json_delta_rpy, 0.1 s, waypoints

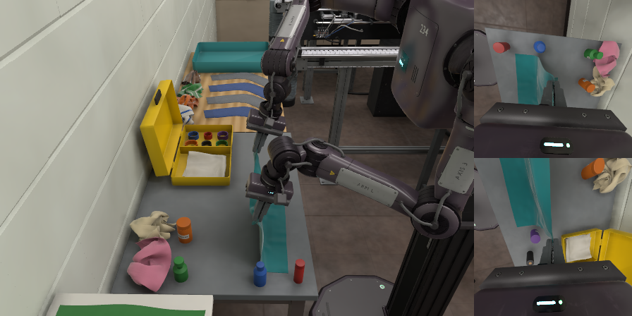R 484 -140 228, 27 0 -96, 96 -1 27, 2. L 484 126 194, 27 0 -96, 96 0 27, 3. Base. Camera 506 848 905, 3 -81 -59, -100 -3 -2

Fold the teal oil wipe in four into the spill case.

{"right": {"position": {"x": 5.2, "y": 0.4, "z": -5.2}, "rotation": {"roll": -0.3, "pitch": 1.2, "yaw": 0.0}, "grip": 0.00}, "left": {"position": {"x": 8.7, "y": 1.1, "z": -5.8}, "rotation": {"roll": 0.0, "pitch": -2.4, "yaw": 0.1}}, "base": {"forward": -0.1, "left": 0.2, "turn_left": 0.0}}
